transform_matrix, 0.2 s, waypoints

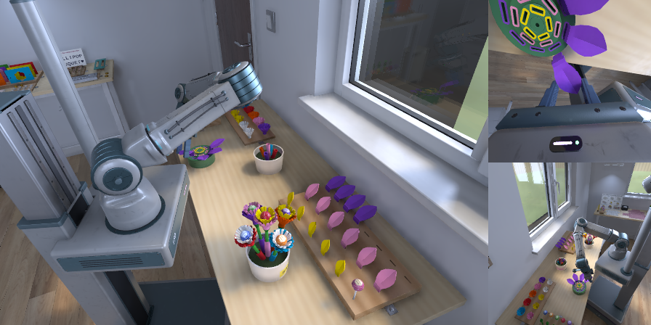R 127 356 75, -22 -33 -92, 64 -76 12, 45. Base. Camera 409 -601 704, -4 81 -59, 100 -1 -9
matrix: 0.738 0.639 -0.216 0.127 0.562 -0.760 -0.328 0.356 -0.374 0.121 -0.920 0.075; gripper: 0.045
base: 0.000 0.000 0.000

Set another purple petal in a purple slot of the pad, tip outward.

matrix: 0.738 0.639 -0.217 0.127 0.562 -0.760 -0.325 0.356 -0.372 0.118 -0.921 0.066
